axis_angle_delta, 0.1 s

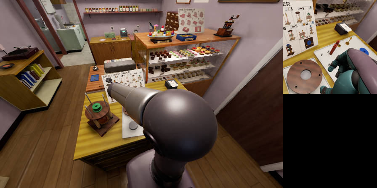R 488 79 284, 25 13 -96, 49 -87 0, 22, tips 15 21 124, 15 72 125, 6 44 74, -10 40 66, -22 39 59. Base. Camera 19 129 775, 68 -22 -70, -30 -95 0

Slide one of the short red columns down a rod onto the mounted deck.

position: 3.4 -6.0 0.0; rotation: -0.27 0.42 0.86 3.3; gripper: 2.1; thumb: 0.0 0.0 -0.1; index: 0.0 0.0 0.0; middle: 0.0 0.0 -0.1; ring: 0.0 0.0 0.0; little: 0.0 0.0 0.0
base: 0.0 0.0 0.0
